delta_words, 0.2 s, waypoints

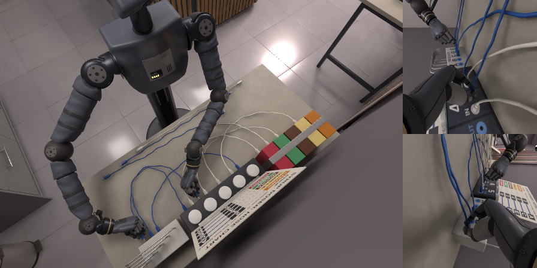R -285 1022 -55, 49 64 -60, 77 0 63, 4, tips 16 34 124, 16 60 126, 7 45 63, -10 43 56, -22 42 51. L -46 1023 123, 46 64 -61, 80 0 60, 3, tips 15 -35 125, 15 -61 126, 6 -45 63, -10 -43 57, -22 -42 51. Base. Camera 1937, -2 92 38, 100 2 0

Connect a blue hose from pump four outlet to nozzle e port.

R right 4 near 5 close 4t500507498i501493498m500500500r500500500l500500500 L right 4 near 5 tipaway 0 close 3t500494498i501507498m500501502r500500501l500501502 B500500500
